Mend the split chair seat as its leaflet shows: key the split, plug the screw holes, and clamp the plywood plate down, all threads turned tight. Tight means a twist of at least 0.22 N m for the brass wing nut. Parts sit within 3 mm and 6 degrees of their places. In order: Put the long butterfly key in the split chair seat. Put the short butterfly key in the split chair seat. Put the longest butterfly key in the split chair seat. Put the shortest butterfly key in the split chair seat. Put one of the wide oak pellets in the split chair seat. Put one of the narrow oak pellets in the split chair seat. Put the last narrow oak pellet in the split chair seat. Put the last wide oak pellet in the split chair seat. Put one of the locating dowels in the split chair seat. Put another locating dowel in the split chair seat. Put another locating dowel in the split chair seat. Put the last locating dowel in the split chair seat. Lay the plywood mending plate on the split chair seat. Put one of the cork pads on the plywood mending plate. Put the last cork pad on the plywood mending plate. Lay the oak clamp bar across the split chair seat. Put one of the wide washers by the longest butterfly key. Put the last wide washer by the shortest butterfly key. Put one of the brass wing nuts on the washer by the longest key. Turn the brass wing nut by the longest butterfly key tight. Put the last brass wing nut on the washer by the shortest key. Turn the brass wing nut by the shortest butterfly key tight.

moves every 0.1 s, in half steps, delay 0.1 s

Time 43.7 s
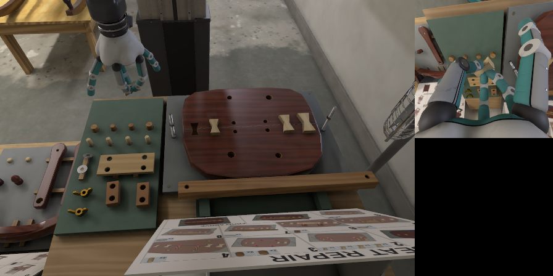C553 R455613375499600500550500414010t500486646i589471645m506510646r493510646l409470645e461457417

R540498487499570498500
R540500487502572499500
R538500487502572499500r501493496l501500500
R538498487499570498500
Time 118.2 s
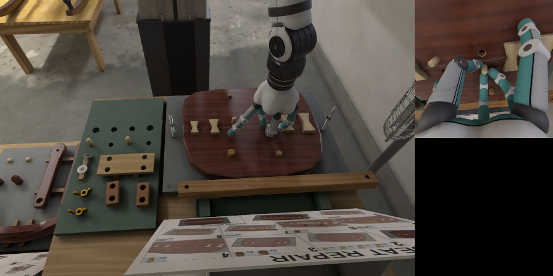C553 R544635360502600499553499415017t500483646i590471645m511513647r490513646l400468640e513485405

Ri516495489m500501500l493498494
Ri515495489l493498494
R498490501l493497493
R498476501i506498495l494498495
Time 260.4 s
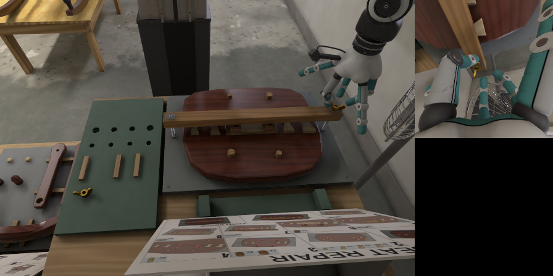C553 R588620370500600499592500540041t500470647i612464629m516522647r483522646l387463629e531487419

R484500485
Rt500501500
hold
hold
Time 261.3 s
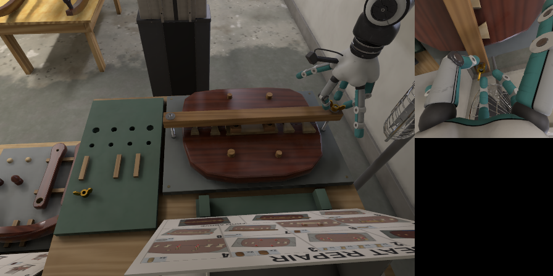C553 R586620368500600500592500540036t500474647i612464629m515520647r484521647l387463629e530487418

R498498501500502500500t500502499m499499499r501500500
R498498504498500501500t500507497i499500501m496494497r504495498l502501502
R496498505500496500500t500501500i501500500m499499500r501499500l500501500
Rt500501500m499499500r501499500
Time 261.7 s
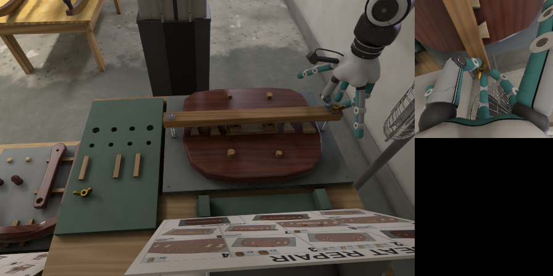C553 R586620368500600500592500539025t500480646i612464629m512516646r487518646l387463629e530487418

Rt500507497i497501503m496495497r504495497l503501502
Rt500499500i500500499m501501500r500499500l499499499
R498498501t500497501i501499498
Rt500496502i503499497
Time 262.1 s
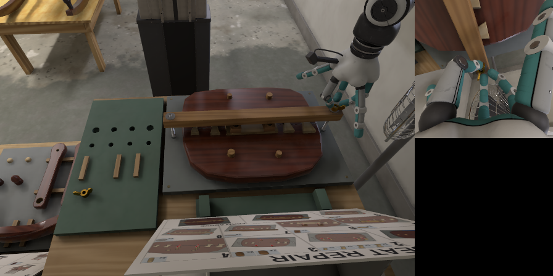C553 R586620368500600500592500540017t500483645i611464631m509513645r490514645l389464631e530487417

hold
Rr500501501
hold
Ri506498494l499500499
Ri499500500l506502505
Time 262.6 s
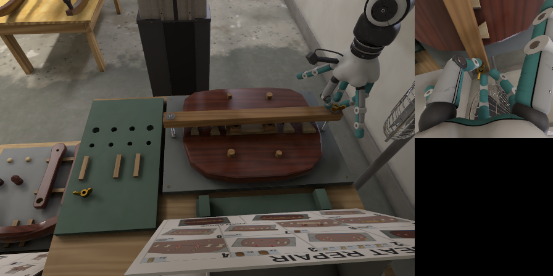C553 R586620368500600500592500540024t500479647i612464630m512516646r488516647l387463629e530487417

Rt500501500i486504511l516505513
Ri484505513l517505512
Ri483506512l517505511
Ri487504507l512504506
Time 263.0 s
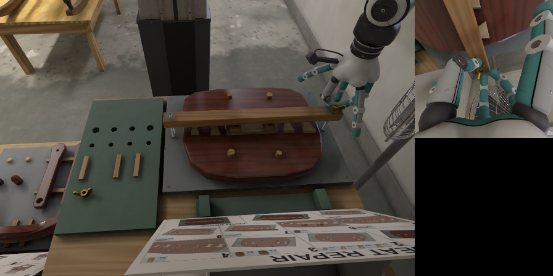C553 R586620368500600500592500540024t500480647i603466637m512516646r488516647l399467639e530487417

Ri492503504l511504505
Ri493502503l509503503
Ri492503503l508503502
Rl507502502
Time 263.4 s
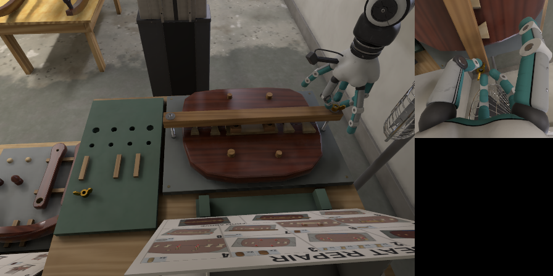C553 R586620368500600500592500540024t500480647i590471645m512516646r488516647l414472646e530487417

Ri494502501l507502501
Ri494502501l507502501
Ri494502501l506502500
R498498501498502501500i494502501l506502500
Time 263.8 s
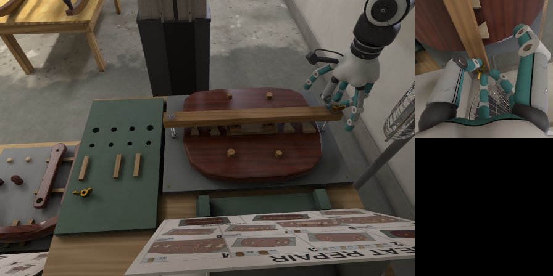C553 R586620368500600500592500540024t500480647i581474647m512516646r488516647l423475648e530487417

R498496501500518500500i494502500l506502500
R501496502500536500500i494502500l506502500
R501496502500552500500i495502500l506502499
R501498502500560500500i494502499l506502499
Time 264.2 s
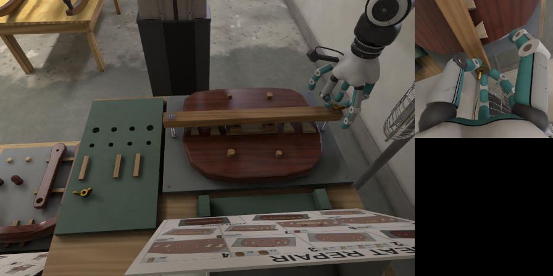C553 R586620368500600500596500527024t500480647i573476648m512516646r489517647l431477648e530488418

R501498502500560500500i494502499l505502499
R501498502500558500500i494502499
R501498502500552500500i495501499r498499500
R500498500499544498500t500501499
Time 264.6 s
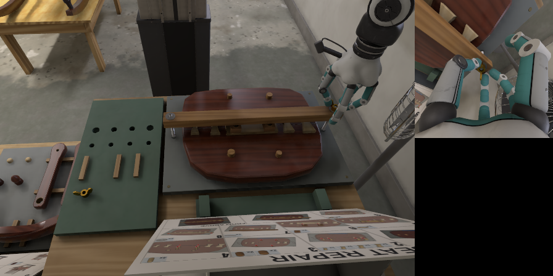C553 R587620368500600500599501483024t500479647i565479647m512516646r490517647l437480647e530488417

R500498500499542498500
R498498501500542500500
R500498500500542500500
R500498500500542500500
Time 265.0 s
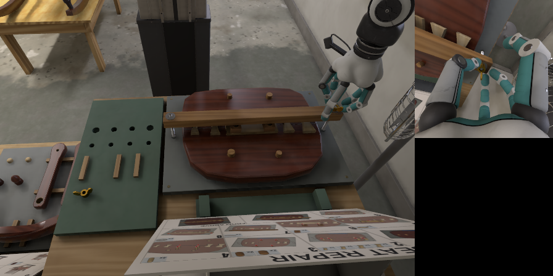C553 R587620367500600500588500452024t500479647i562480647m512516646r491518647l438480647e530488417

R501498502500542500500
R501498502500542500500
R500498500499542498500
R500498500499540498500
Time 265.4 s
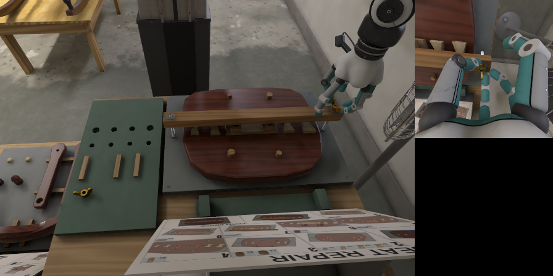C553 R588620367499600500569501428025t500478647i562480647m512516646r492518646l438480647e531489417

R500498503500532500500
R501498502500522500500
R501498502500516500500
R500498503499516498500
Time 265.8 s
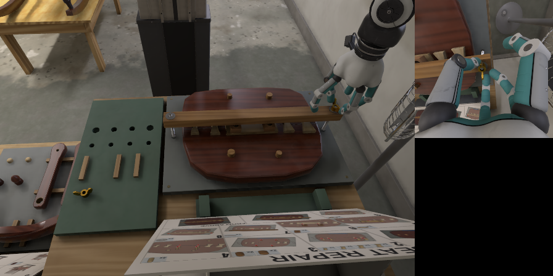C553 R588620366499600500551501414025t500478647i562480647m512516646r493519646l438480647e531489417

R501498504499516498500
R502498503500514500500
R501498502500514500500
R501498502499516498500
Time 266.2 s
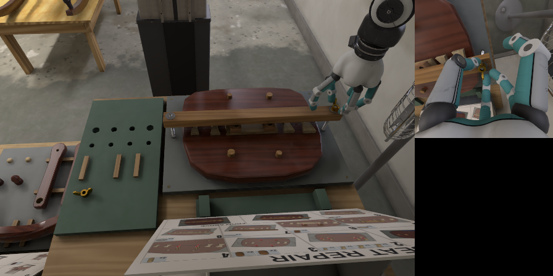C553 R588620366499600500542501409026t500478647i562480647m512516646r494520646l438480647e531489417

R502498503499516498500
R502498503499516498500
R501498502502516499500
R501498502502516499500
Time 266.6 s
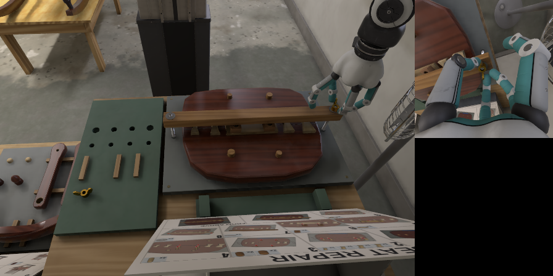C553 R587620366499600500532500405026t500477647i562480647m512516646r495520646l438480647e531489417

R504498502499516498500
R504498502499516498500
R504498502499516498500
R503498500499516498500
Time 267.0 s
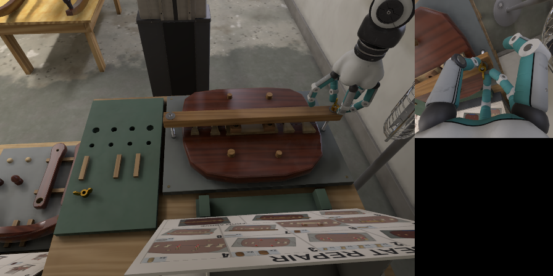C553 R587620366499600501522501402026t500477647i562480647m512516646r495520646l438480647e531489417

R504498502499516498500
R504498502499516498500
R498498501500498500500
hold
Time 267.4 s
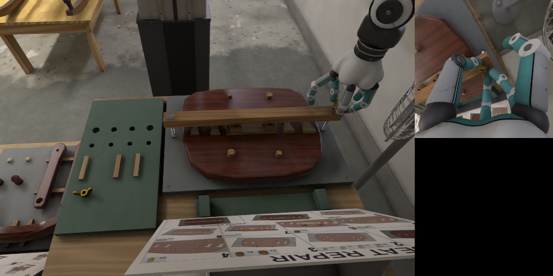C553 R587620366500600500512500401026t500477647i562480647m512516646r496520646l438480647e530489417

hold
hold
hold
R501498504499474498500
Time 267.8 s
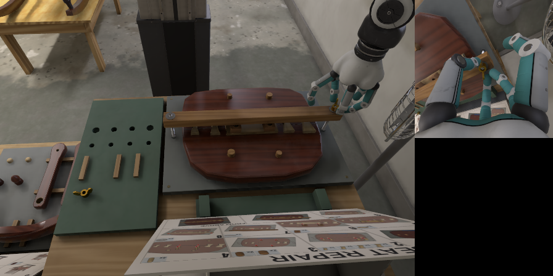C553 R587620366499600501516501401026t500477647i562480647m512516646r496520646l438480647e530489417

R503498508498446497500
R503496508499436498500
R499492506499438498500r499498500
R498484504499452498500r499499500
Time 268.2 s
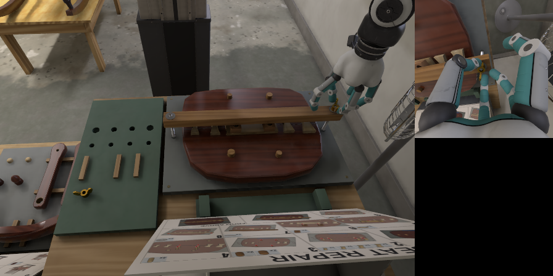C553 R588620367500600500551500414024t500480647i562480647m512516646r489517647l438480647e531489417

R495476504500468500500
R495472504500480500500
R497480502500490500500
hold
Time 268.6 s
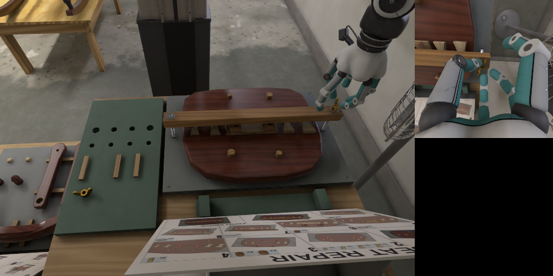C553 R588615367501600500569499428024t500480646i562480647m512516646r488516647l438480647e529486418

hold
R498492501500498500500
R495484504501496502500
R485480506
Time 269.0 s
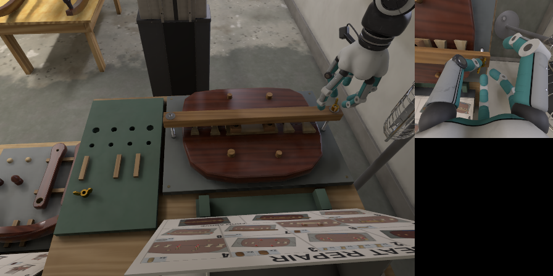C553 R588614367501600500570500429024t500480646i562480647m512516646r488516647l438480647e529485419

R474480512
R459480518
R449484522
R451488521
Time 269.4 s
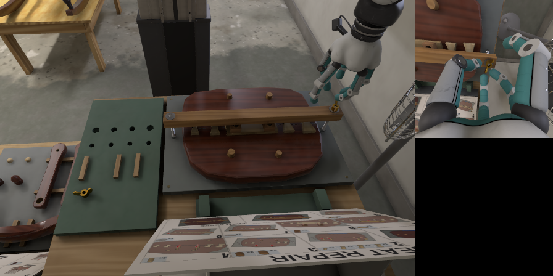C553 R581611370500600500571500429024t500480646i562480647m512516646r488516647l438480647e526479420

R461492519
R478496511
hold
R497498502
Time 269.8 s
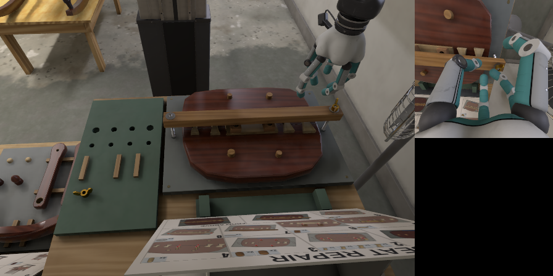C553 R575610373500600500571500429024t500480646i562480647m512516646r488516647l438480647e522474422

hold
R496494501t500499500i523493498l477492498
R492482499i545486488l456485488
R483468497i543486484l457486484
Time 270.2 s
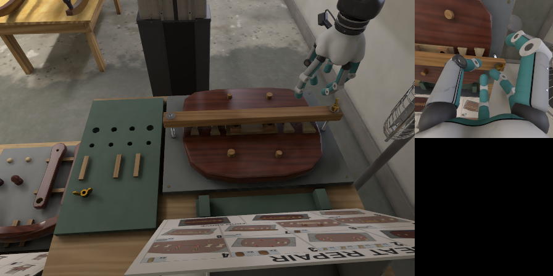C553 R575609373500600500571500429024t500480646i576475647m512516646r488516647l424475647e522474422

R459458488i524492487l476492487
R432456476500502500500i511496491l489497491
R407462465500506500500
R387472459500508500500i503499497
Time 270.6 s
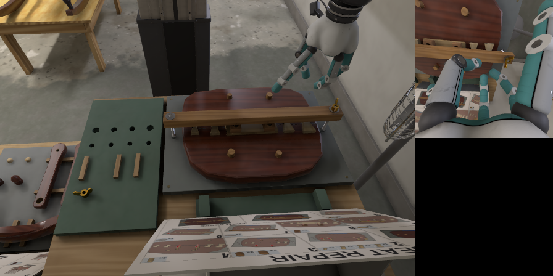C553 R564601368500600500570500429024t500479646i611464631m512516646r488516647l390464631e516468422

R378480456500510500500
R378486456498512501500
R378492456498514501500
R378496456500518500500
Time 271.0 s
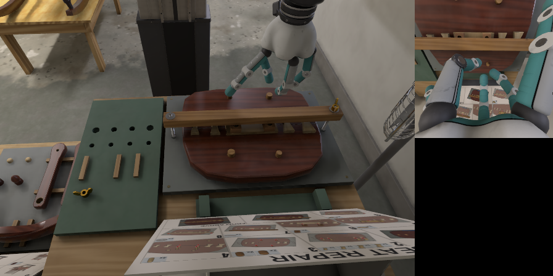C553 R538597358501600500564500423024t500479646i613463629m512516646r488516647l388464629e503462420

R375498456501520502500
R375498456500520503500
R377498454498520501500
R378498456498522501500
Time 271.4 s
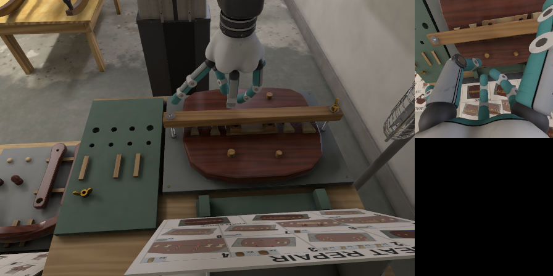C553 R512597348501600501552500415024t500479646i613463629m512516646r488516647l387464629e491461415

R378498456498522501500
R378498456500522503500
R377500454501522502500
R377500454500522500500
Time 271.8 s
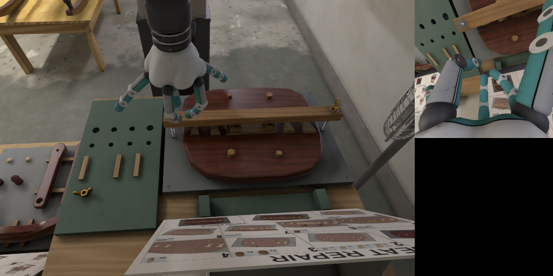C553 R486597338500600500537500407024t500479646i613463629m512516646r488516647l387464629e479462411

R376504457498522501500
R379508458498520501500
R385520458498518501500
R391530461500516503500
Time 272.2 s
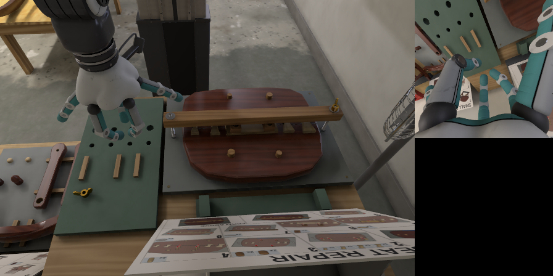C553 R460599327501600500522500402024t500479646i613463629m512516646r488516647l387464629e467468405

R402540465500514503500
R415550469498512501500
R429564475498512501500
R440574480498510501500
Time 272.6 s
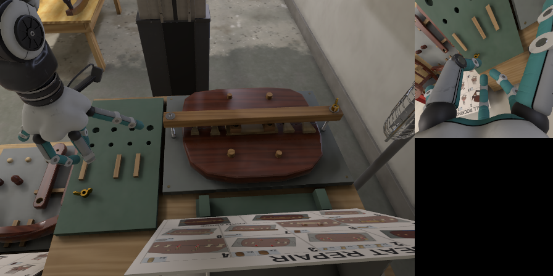C553 R439609320500600500512500401024t500479646i613463629m512516646r488516647l387464629e456479397

R454584484498508501500
R467586489
R481578494498504501500
R490566497
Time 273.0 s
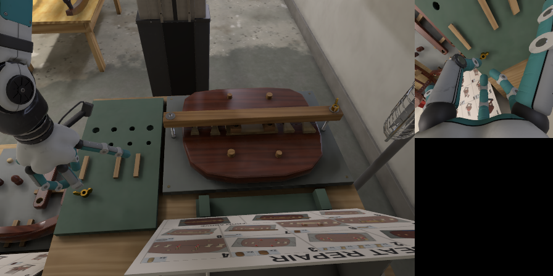C553 R430627316500600501507501400024t500479646i613463629m512516646r488516647l387464629e450495390

R496548501
R500530503
R501512502
hold
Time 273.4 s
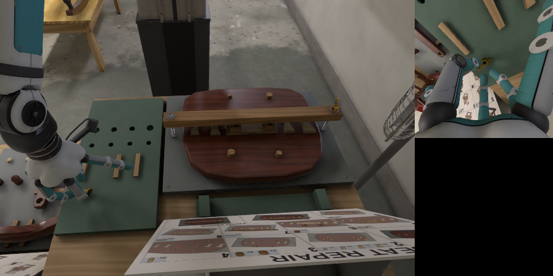C553 R429637316500600500506500400024t500479646i613463629m512516646r488516647l387464629e448503388

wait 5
R501498502
hold
hold
hold
R500508503
R501518504
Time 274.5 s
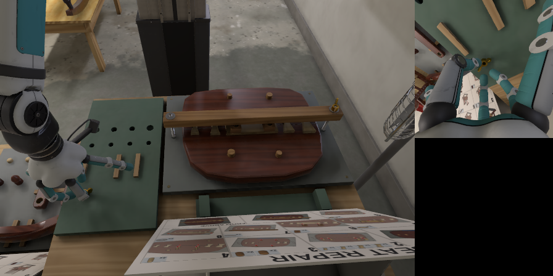C553 R429637316500600500506500400024t500479646i613463629m512516646r488516647l387464629e449504387

R502524503
R501524502
R500520503
R498512501499500498500
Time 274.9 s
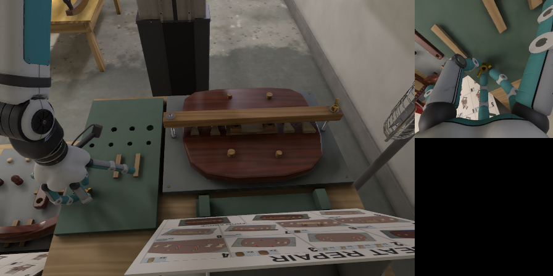C553 R430642316500600500506500400024t500479646i613463629m512516646r488516647l387464629e449508386

hold
hold
hold
Rt500503501m499498501r502497500
Rt500504501m498497501r503496500
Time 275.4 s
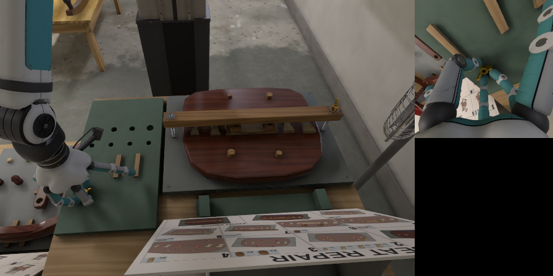C553 R430644316501600500506500400024t500479646i613463629m512516646r488516647l387464629e448509386

Rt500505500m497496500r503495500
Rt500506500m496495500r503495500
Rt500506500m496495500r504495500
Rt500501499m496495499r501499499
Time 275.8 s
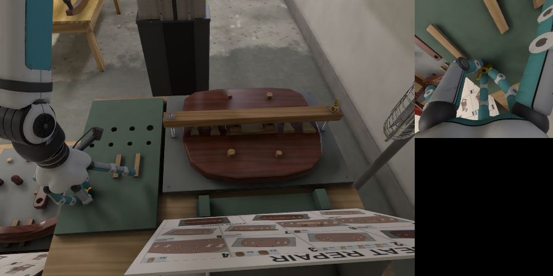C553 R429644316500600500506500400014t500485647i613463629m509512647r491512647l387464629e448509386

Rt500505497i499500501m497497497r503496497l501500501
Rt500510494i495502505m496494495r505493495l504501504
Rt500512494i494502505m495494495r506492495l506502505
Ri494502505l506502505
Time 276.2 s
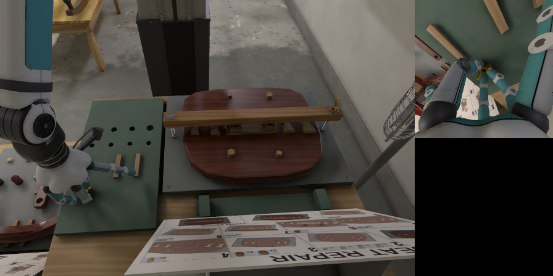C553 R430644316500600500506500400012t500486647i612464630m508511647r492511647l388464630e448509386

Rt500510494i494502505m495493495r506492495l506502505
Ri494502505l506502505
Ri494502505m494493495r506492494l506502504
Ri494502504l506502504
